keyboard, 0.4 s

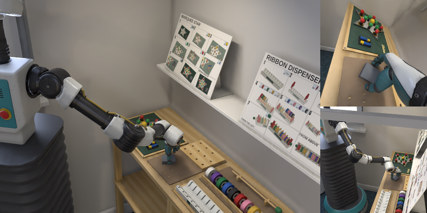R 59 1127 1492, 1 100 0, -2 0 100, 67, tips 15 6 124, 24 87 125, 6 87 126, -10 41 66, -21 39 59. Base. Camera 1160, 1 49 87, 100 -1 0

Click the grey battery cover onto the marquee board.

> a1 f5
